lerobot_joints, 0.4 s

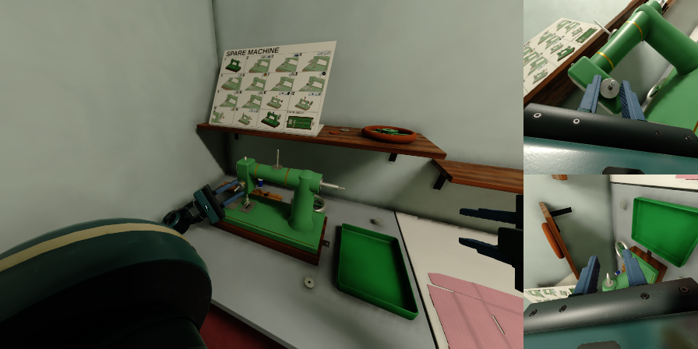R joints 66 29 -45 128 45 -87 -49, 475 -32 1065, 72 48 -50, -41 -29 -86, 37. L joints -11 15 53 110 -59 61 -141, 381 452 970, 87 -35 35, 16 -47 -87, 29. Torso joints 310. Base. Head 44 27. Camera 95 64 1267, 64 62 -46, 70 -72 0
{"right_j1.pos": 65.7, "right_j2.pos": 29.2, "right_j3.pos": -45.0, "right_j4.pos": 127.8, "right_j5.pos": 45.3, "right_j6.pos": -86.6, "right_j7.pos": -49.5, "right_grip.pos": 33, "left_j1.pos": -11.5, "left_j2.pos": 14.7, "left_j3.pos": 53.1, "left_j4.pos": 110.3, "left_j5.pos": -59.1, "left_j6.pos": 60.7, "left_j7.pos": -141.4, "left_grip.pos": 27, "t1.pos": 310.2, "forward.pos": 0.0, "left.pos": 0.0, "turn_left.pos": 0.0, "pan.pos": 44.3, "tilt.pos": 27.5}

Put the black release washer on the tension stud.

{"right_j1.pos": 65.7, "right_j2.pos": 29.2, "right_j3.pos": -45.0, "right_j4.pos": 127.8, "right_j5.pos": 45.3, "right_j6.pos": -86.6, "right_j7.pos": -49.5, "right_grip.pos": 33, "left_j1.pos": -11.5, "left_j2.pos": 14.7, "left_j3.pos": 53.1, "left_j4.pos": 110.3, "left_j5.pos": -59.1, "left_j6.pos": 60.7, "left_j7.pos": -141.4, "left_grip.pos": 40, "t1.pos": 310.2, "forward.pos": -0.1, "left.pos": 0.1, "turn_left.pos": 0.0, "pan.pos": 44.2, "tilt.pos": 27.5}
